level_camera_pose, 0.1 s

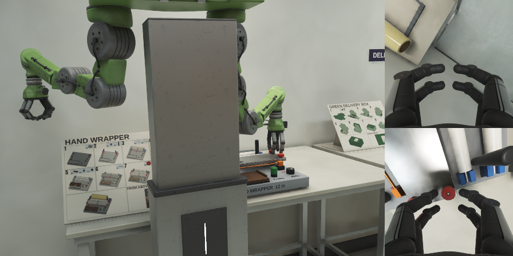R 377 351 1466, -1 100 -1, -1 1 100, 39, tips 18 -28 146, 18 27 147, -18 27 147, -18 -27 146. L -658 150 1340, 0 100 0, -61 0 -79, 14, tips 18 15 131, 18 -15 131, -18 -15 130, -18 15 131. Base. Camera 462, -1 15 99, 100 4 0
R594588617499600499499501600039t500500500i500500500m500500500r500500500 L336538585500600500439500421014t500500500i500500500m500500500r500500500 B500500500

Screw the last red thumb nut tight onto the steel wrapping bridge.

R594588619500600498456501590040i500500499
